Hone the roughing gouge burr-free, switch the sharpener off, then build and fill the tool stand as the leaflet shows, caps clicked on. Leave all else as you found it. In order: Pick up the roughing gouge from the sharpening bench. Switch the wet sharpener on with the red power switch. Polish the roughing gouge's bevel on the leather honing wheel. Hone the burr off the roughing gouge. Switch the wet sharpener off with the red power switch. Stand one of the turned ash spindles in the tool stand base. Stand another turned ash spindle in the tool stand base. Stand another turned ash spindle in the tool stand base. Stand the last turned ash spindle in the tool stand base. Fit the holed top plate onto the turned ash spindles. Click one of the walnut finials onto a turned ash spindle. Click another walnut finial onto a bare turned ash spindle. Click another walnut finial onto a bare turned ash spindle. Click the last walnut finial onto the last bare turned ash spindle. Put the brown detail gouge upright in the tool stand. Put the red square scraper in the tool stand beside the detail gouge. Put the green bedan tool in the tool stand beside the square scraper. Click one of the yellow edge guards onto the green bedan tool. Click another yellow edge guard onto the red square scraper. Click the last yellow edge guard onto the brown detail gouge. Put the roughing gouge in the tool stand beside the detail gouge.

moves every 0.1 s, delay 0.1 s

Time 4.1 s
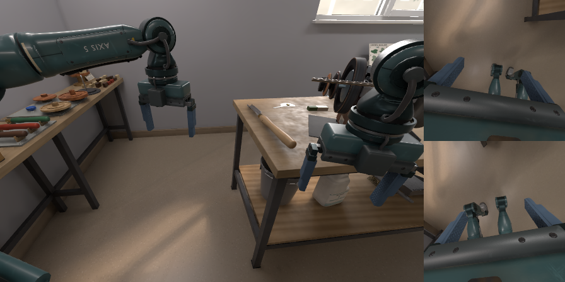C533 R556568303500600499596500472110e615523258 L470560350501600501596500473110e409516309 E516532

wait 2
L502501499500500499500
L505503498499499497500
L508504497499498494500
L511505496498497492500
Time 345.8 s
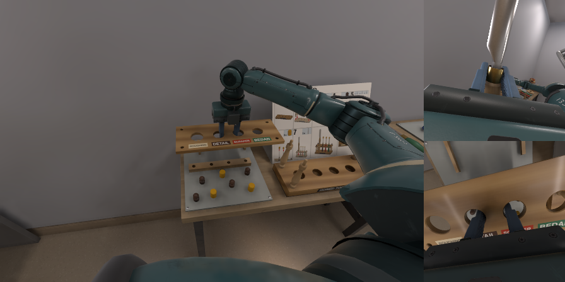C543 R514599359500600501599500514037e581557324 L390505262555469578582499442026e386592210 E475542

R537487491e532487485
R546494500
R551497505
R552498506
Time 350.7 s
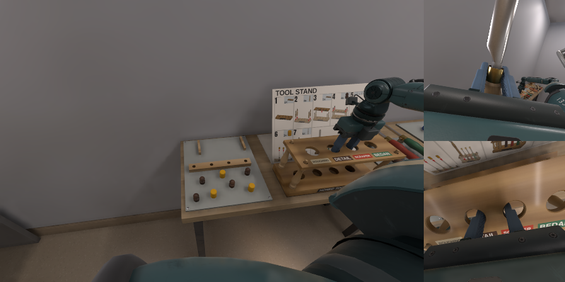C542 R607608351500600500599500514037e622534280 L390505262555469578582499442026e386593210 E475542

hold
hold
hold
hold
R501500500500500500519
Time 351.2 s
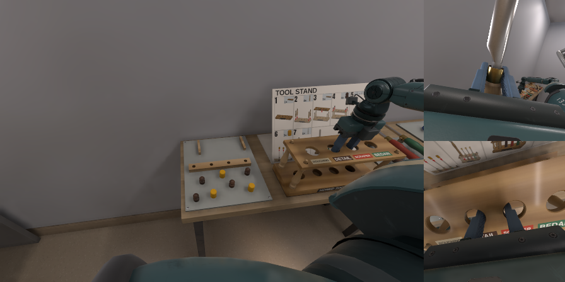C543 R607607351500600500599500514037e622533280 L390505262555469578582499442026e386592210 E475542

hold
hold
hold
hold
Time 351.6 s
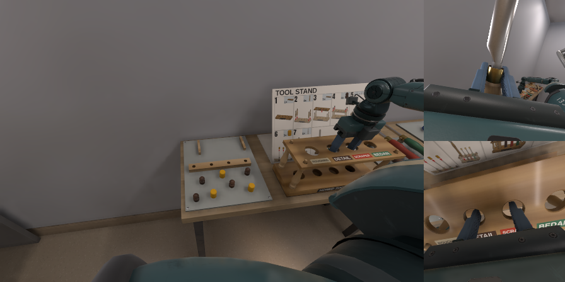C543 R607607351500600500599500514056e622534280 L390505262555469578582499442026e386592210 E475542

R499486499
R497466499500500500480
R484466500
R468480501
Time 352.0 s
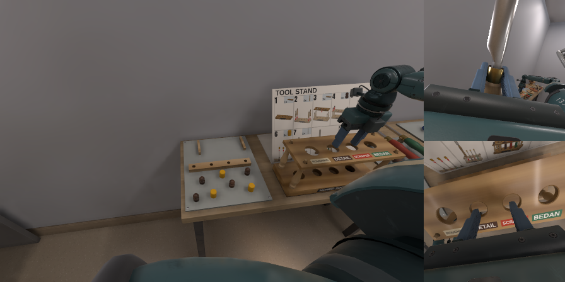C542 R604597351500600500599500514047e622533279 L390505262555469578582499442026e386592210 E475542

R456491503
R451497503
R449498502
R448498501
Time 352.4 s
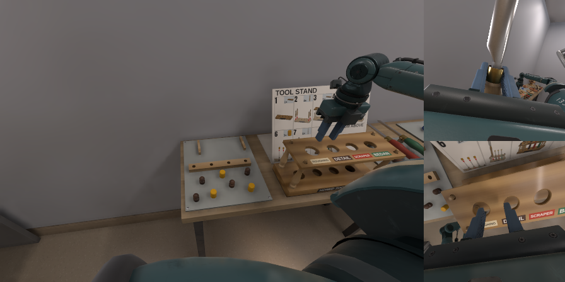C543 R583594352501600500599499514036e619537287 L390505262555469578582499442026e386592210 E475542

R449498502500500501500
R448499502
R449499502
R450498502
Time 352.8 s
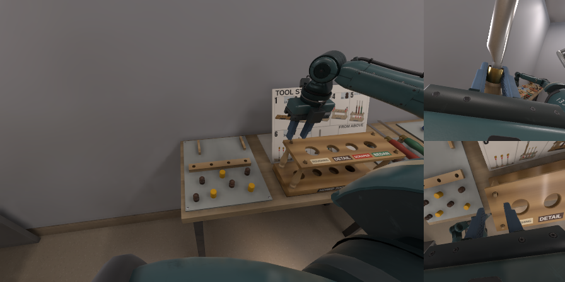C543 R559593353500600501599500514036e612545300 L390505262555469578582499442026e386592210 E475542

R453502502e475514530
R457509501
R467521501
R478534500
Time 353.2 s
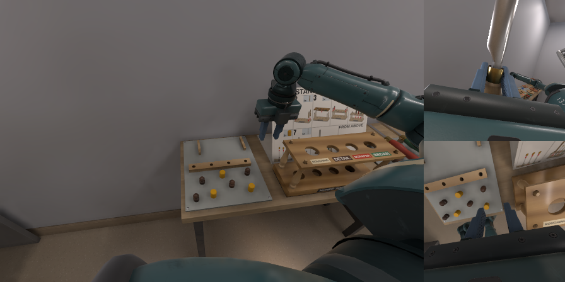C543 R541598354500600501599500514036e602552311 L390505262555469578582499443026e386593210 E475542

R484543499
R488548499
R490550499500500500500
R491549499
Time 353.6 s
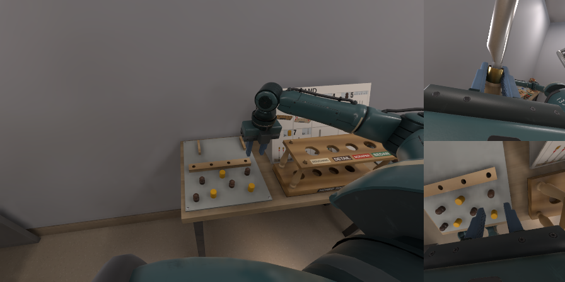C543 R535619353500600500599500514036e598559313 L390505262555469578582499442026e386593210 E475542

R493535499
hold
R500501500
hold
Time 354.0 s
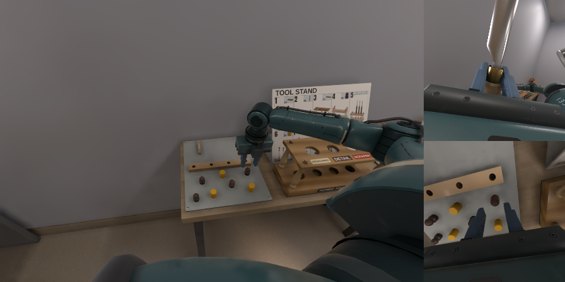C543 R533628353500600500599500514036e596563313 L390505262555469578582499442026e386593210 E475542

hold
R501510500
R502525500500499500500
R502530501
R500527501
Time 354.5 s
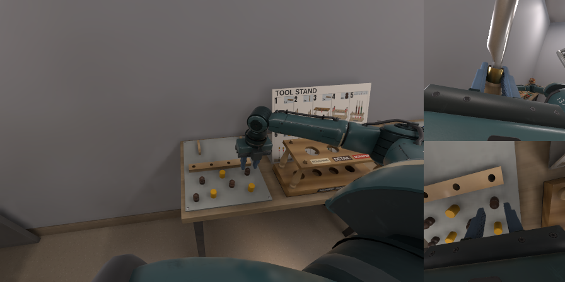C543 R534635353500600500599500515036e595566313 L390505262555469578582499442026e386593210 E475542

R500516500e496503502
R500506499
R500500500
R500500500500500500464
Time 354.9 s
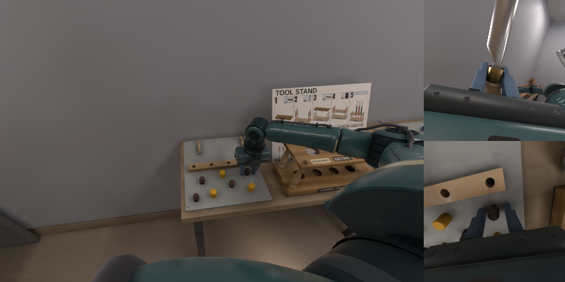C543 R533641353500600500599500515036e594567313 L390505262555469578582499442026e386593210 E475542

hold
hold
hold
hold
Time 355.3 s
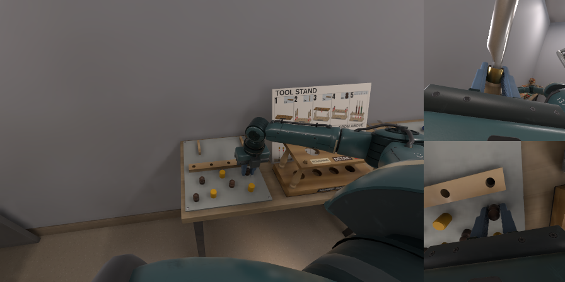C543 R533641353500600500599500515020e594567313 L390505262555469578582499442026e386593210 E475542

hold
R501499500
R501484500
R501463500
R503451500
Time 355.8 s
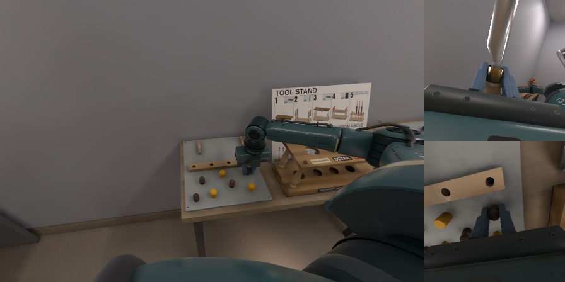C543 R534636353500600501599500515020e596564313 L390505262555469578582499442026e386593210 E475542

R506449499
R509451500499500500500
R512451500
R513451500
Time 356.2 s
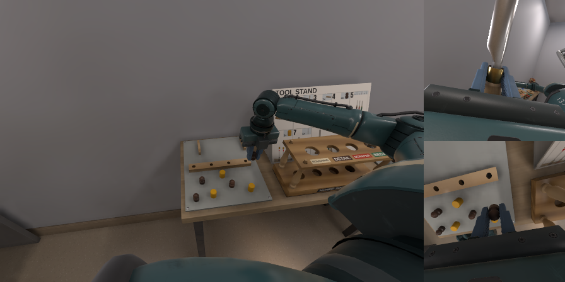C543 R537613353500600500599500515020e600556312 L390505262555469578582499442026e386593210 E475542

R513452501
R518458502
R525467503
R535479505
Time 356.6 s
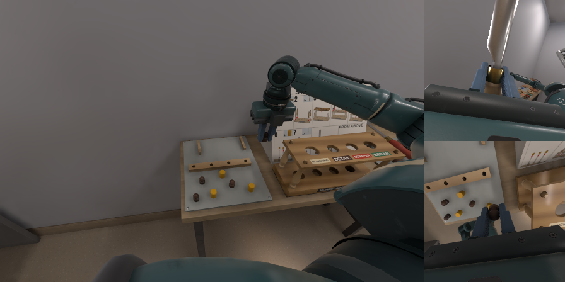C543 R544593354500600500599500515020e604550309 L390505262555469578582499442026e386593210 E475542

R543491507
R548498508
R551500508
R550501508
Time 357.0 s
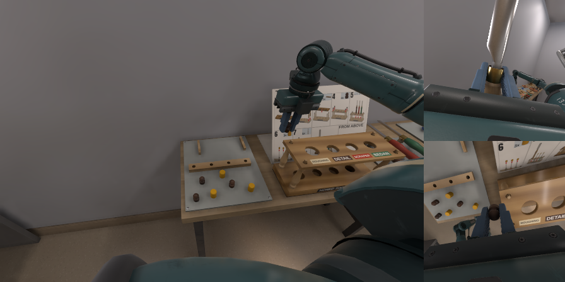C543 R563589357500600500599500515020e612545299 L390505262555469578582499442026e386593210 E475542

R551501508
R551501508
R550501508
R551501508
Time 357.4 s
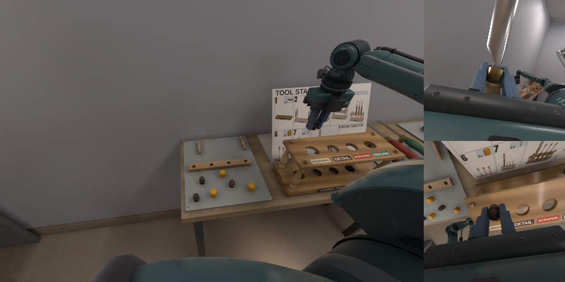C543 R586589361500600500599501515020e617540292 L390505262555469578582499442026e386593210 E475542

R551501508
R550501508
R550501508
R551501508
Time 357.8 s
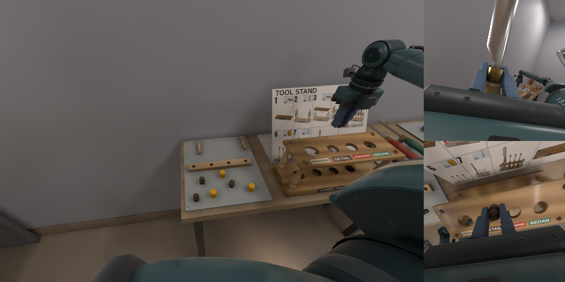C543 R608590364499600499599501515020e618539290 L390505262555469578582499442026e386593210 E475542

R549501508501500499500
R547503508
R544506508
R540510507
